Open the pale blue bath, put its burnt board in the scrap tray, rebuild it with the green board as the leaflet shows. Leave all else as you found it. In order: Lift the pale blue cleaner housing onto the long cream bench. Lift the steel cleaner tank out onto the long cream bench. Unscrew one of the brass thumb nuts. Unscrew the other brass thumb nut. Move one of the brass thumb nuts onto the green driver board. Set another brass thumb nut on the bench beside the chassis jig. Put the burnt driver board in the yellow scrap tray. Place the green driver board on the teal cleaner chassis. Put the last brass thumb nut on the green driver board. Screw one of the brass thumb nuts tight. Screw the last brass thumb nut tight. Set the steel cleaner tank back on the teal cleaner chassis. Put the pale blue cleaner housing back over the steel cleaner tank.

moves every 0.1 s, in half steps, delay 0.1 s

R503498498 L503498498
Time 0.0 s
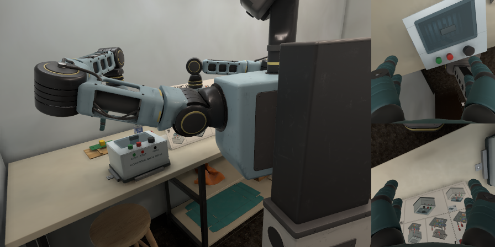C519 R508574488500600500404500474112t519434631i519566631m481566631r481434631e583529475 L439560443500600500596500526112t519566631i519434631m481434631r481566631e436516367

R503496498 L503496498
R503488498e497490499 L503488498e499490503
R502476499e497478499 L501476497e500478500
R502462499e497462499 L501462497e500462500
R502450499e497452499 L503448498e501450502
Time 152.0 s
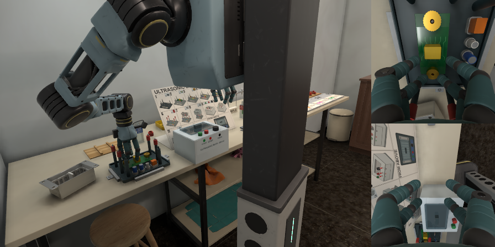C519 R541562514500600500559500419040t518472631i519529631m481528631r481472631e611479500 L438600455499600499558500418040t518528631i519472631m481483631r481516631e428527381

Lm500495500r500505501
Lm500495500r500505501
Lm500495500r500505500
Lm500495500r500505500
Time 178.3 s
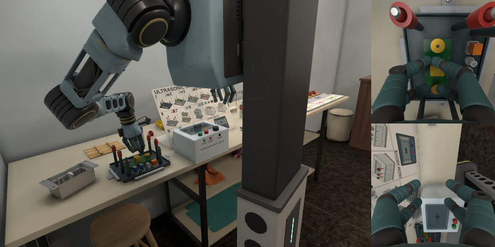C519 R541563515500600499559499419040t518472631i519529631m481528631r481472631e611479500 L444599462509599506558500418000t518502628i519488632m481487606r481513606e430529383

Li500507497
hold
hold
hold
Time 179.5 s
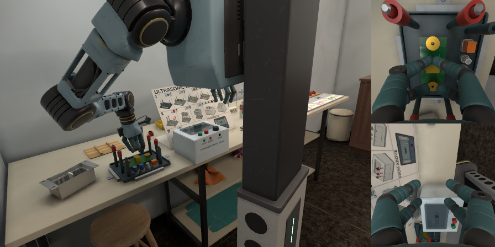C519 R541562514500600500559500419040t518472631i519529631m481528631r481472631e611479500 L445599460509599506558500419000t518505630i519492631m481487606r481513606e430529382

L493526526
L460510561i500504498
L449498573t500498500i500502499
L466474537i500492504e491482527
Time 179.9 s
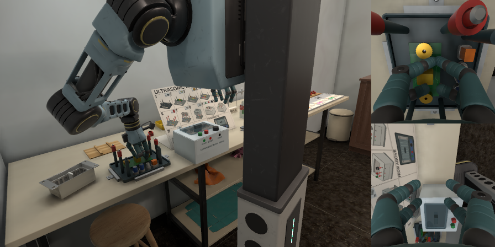C519 R541562513500600500559500419040t518472631i519529631m481528631r481472631e611479500 L447604460509599505558499418000t518511632i519502626m481487606r481513606e432531384

L495458485i500487506
L510458460t501493497i500494503
L511470461t501496498i500499501
hold
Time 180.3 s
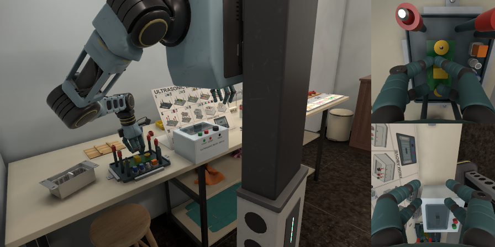C519 R541563514500600499559499419040t518472631i519529631m481528631r481472631e611479500 L444600463509599506558500419000t518507631i519493630m481487606r481513606e430529384

Li500503499
hold
hold
L500466500
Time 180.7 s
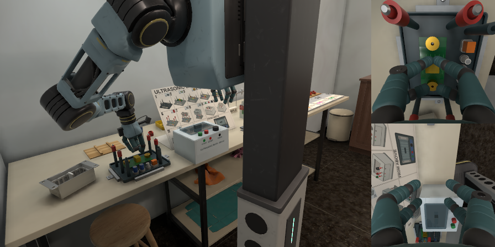C519 R541562513500600500559500419040t518472631i519529631m481528631r481472631e611479500 L444598460509599506558500419000t519507630i519493630m481487606r481513606e429528382

L500430497
L498396496
L498384496500508500500
L500412497499538501500
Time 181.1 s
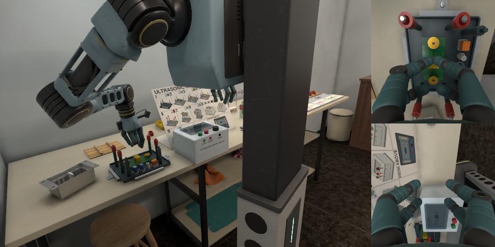C519 R541562513500600500559500419040t518472631i519529631m481528631r481472631e611479500 L444590460509599507558500419000t519507630i519493630m481487606r481513606e427526382

L500448497499572501500
L500478497499598501500
L500492497500610500500e488472525
L499496499500612500500
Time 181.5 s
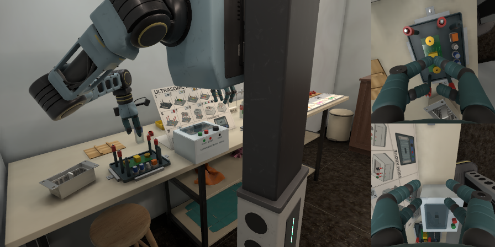C519 R541562514500600500559500419040t518472631i519529631m481528631r481472631e611479500 L444579460510599503523500403000t519507630i519493630m481487606r481513606e424521384

L499498499500614500500
L500498497500614500500
L500498497500614500500
L500498497500614500500
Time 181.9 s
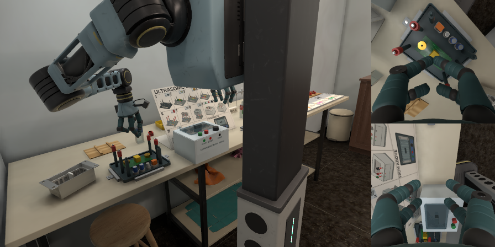C519 R541562514500600500559500419040t518472631i519529631m481528631r481472631e611479500 L444578460510599496461500408000t519507630i519493630m481487606r481513606e423517388

L500498497500614500500
L500498497500616500500
L498498496500614500500
L500498497500614500500
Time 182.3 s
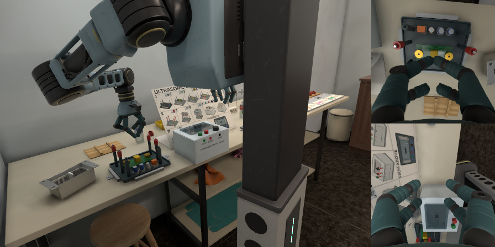C519 R541562514500600500559500419040t518472631i519529631m481528631r481472631e611479500 L444578460506599491414500449000t519507630i519493630m481487606r481513606e423514391

L501498496500614500500e495476517
L501498496500614500500
L501498496501614501500
L500498494501614501500
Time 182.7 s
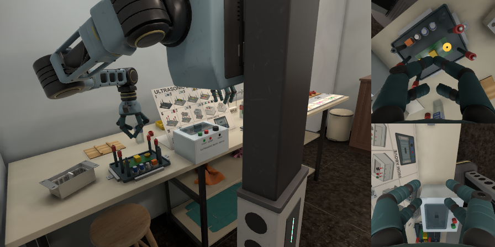C519 R541562514500600500559500419040t518472631i519529631m481528631r481472631e611479500 L444578460500599490401501510000t519507630i519493630m481487606r481513606e422511393

L498500496501614501500
L500508494500608500500
L501524496500596500500
L501558496500566500500
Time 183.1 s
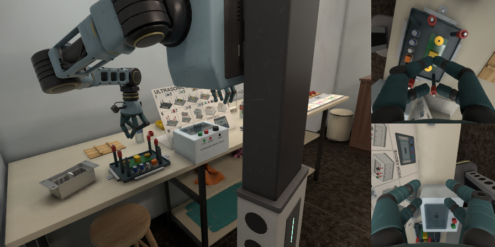C519 R541562514500600500559500419040t518472631i519529631m481528631r481472631e611479500 L444578460494600492421500561000t519507630i519493630m481487606r481513606e421509393

L500592497
L500602497
L500592497
L500560497
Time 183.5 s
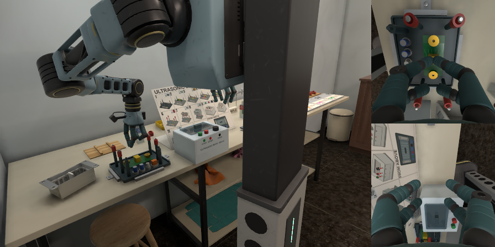C519 R541562514500600500559500419040t518472631i519529631m481528631r481472631e611479500 L443592460492599493442501581000t519507630i519493630m481487606r481513606e424515395

L501532496501500501500
hold
hold
hold
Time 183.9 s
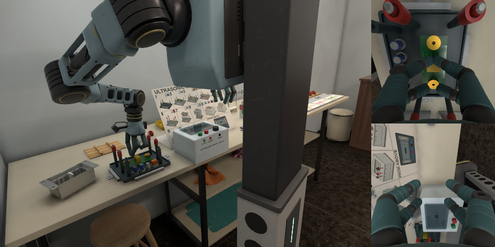C519 R541562514500600500559500419040t518472631i519529631m481528631r481472631e611479500 L444598459492599494442500581000t519507630i519493630m481487606r481513606e425516395

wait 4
L501498496
hold
hold
hold
